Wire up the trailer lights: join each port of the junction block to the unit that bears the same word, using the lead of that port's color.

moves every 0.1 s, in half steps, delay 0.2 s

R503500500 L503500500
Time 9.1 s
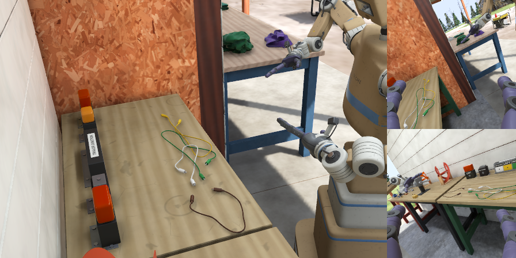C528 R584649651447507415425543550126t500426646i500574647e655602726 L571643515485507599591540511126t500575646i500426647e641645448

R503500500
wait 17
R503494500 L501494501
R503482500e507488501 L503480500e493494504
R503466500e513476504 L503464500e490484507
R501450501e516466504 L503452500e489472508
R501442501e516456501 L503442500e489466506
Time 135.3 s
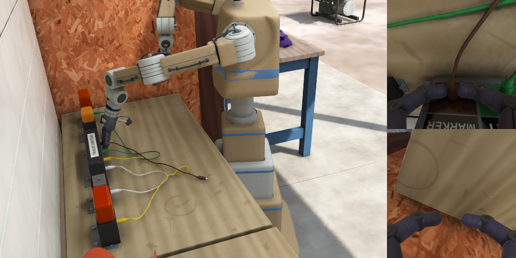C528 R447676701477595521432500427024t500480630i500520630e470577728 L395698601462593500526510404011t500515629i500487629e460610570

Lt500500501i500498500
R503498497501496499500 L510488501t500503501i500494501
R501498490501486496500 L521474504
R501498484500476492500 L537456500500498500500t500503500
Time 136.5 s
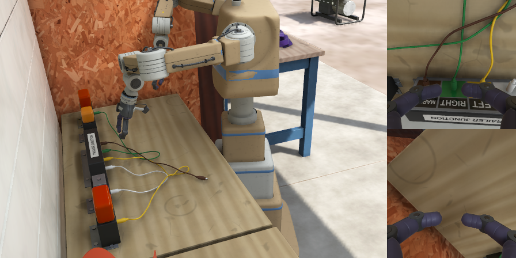C528 R446677693484598513471508405024t500480630i500520630e469577726 L417681588465593495531507405024t500521630i500480630e463598548

R500500477499462490500 L572482422496494493500e532464442
R499502479497462492500 L568484424496494493500e537478441
R497500477497462492500 L559486429496494496500e537480446
R499504479497462492500 L551492441496494496500e531480460
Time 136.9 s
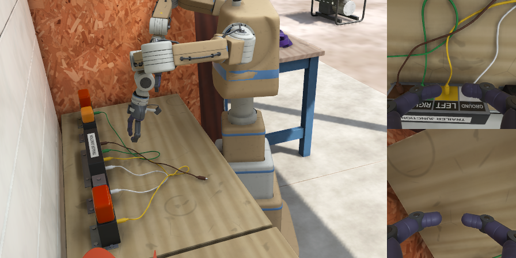C528 R445677688488599509498509400024t500480630i500520630e469578724 L431677573468595492535503406024t500521630i500480630e469588536

R500502477496462493500 L538492456e524486473
R500502477496462493500 L525494472497498497500
R499500479497462494500
R499502479496460493500
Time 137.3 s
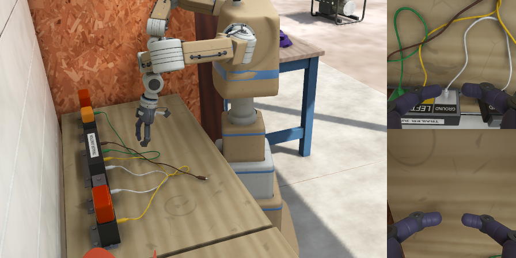C528 R445678683492600504525506403024t500480630i500520630e468578722 L440676561470595489538501407024t500521630i500480630e476585526

R499504479494460494500
R499504479494462494500e497502480
R499502479496462496500 L504496501
R497502477493462496500
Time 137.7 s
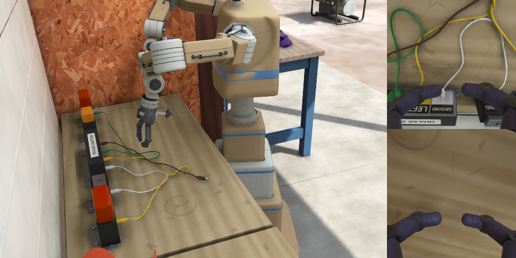C528 R444679678497600500551502414024t500480630i500520630e468579719 L441676560471595488538500407024t500521630i500480630e477584525

R500504480493462496500
R500504480493462496500
R499504479493462496500
R500504477492462497500
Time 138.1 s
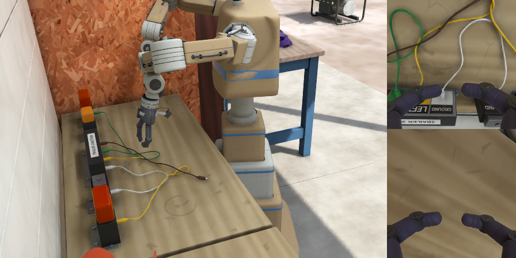C528 R443680673501600495572496431024t500480630i500520630e467579716 L441676560471595488538500407024t500521630i500480630e477584525

R499504479492462497500
R499504479492462500500
R499504479492462500500
R499504479490462499500e496520487
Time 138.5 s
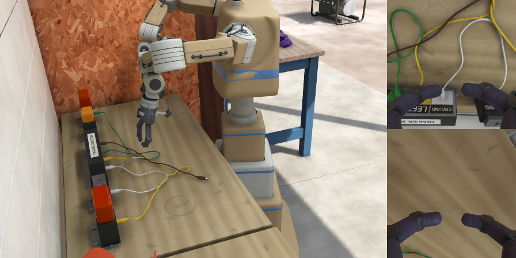C528 R443682668505599491588491453024t500480630i500520630e467580713 L441676560471595488538500407024t500521630i500480630e477584525

R500506480490462499500
R500506480490462499500
R501506479489462500500
R501506479489464500500e497520486
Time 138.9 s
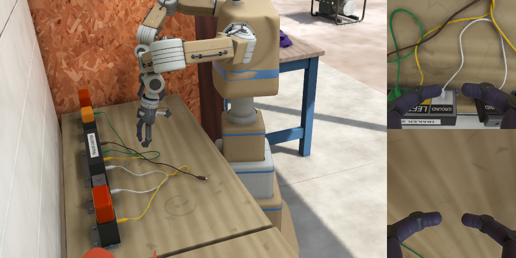C528 R442683663509599486597488480024t500480630i500520630e466583710 L441676560471595488538500407024t500521630i500480630e477584525

R500508480489462503500e497524486
R500508480489462503500
R500508480487462501500
R503510480487462501500
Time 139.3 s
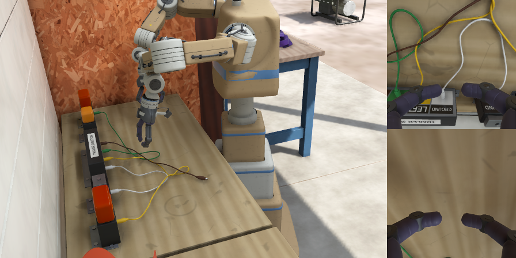C528 R442685658513597482599488507024t500480630i500520630e466586708 L441676560471595488538500407024t500521630i500480630e477584525

R503510480486464503500e497524486
R503512483487464504500e497530486
R501512484487464504500e501534484
R506514486487466504500
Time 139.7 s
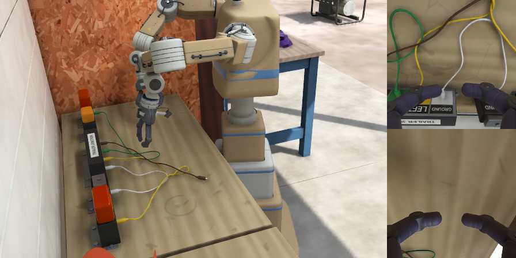C528 R441687654518596477594491534024t500480630i500520630e466589704 L441676560471595488538500407024t500521630i500480630e477584525

R506514489487470504500
R506512494489474503500
R506510497492478503500e501522490
R506506500494486503500e501520496
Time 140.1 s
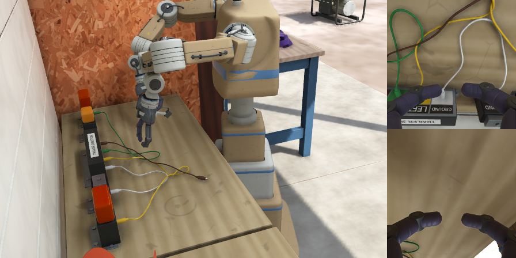C528 R442691651521594473583497555024t500480630i500520630e466594703 L441676560471595488538500407024t500521630i500480630e477584525

hold
hold
hold
hold
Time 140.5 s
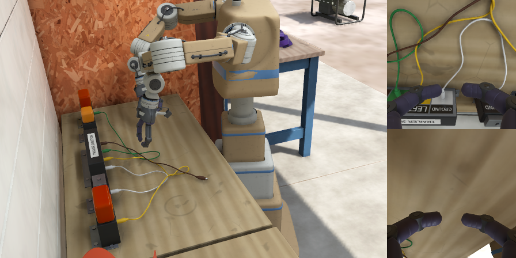C528 R442692650522594472578500562024t500480630i500520630e466596702 L441676560471595488538500407024t500521630i500480630e477584525

hold
R504498504
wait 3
B500501503
B498506511
B496512523
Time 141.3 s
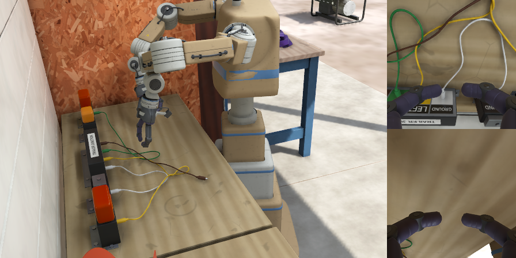C528 R442692650522594472578500562024t500480630i500520630e466596703 L441676560471595488538500407024t500521630i500480630e477584525

B494519537
R506496497 B491525550
B489529559
B487534569
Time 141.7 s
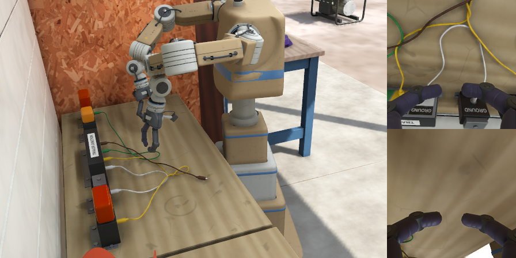C528 R443692637524593474573500568024t500480630i500520630e463596693 L449675547472595486545500411024t500521630i500480630e486584516

B486537575
B485539578
B484541582
B485540581
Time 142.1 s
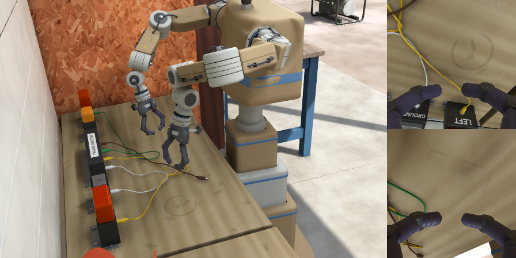C528 R451692604529593479559500581024t500480630i500520630e460596665 L474676517475595481562500421024t500521630i500480630e514584495

B485539580
B486537575
B487534567
B489530559
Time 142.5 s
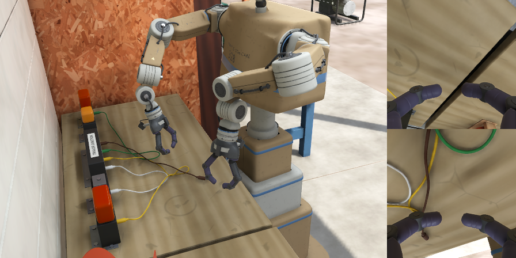C528 R468692568533594486539500592024t500480630i500520630e463596630 L510676489480595476578500437024t500521630i500480630e555584477

B492524548
B494518536
B496512524
hold
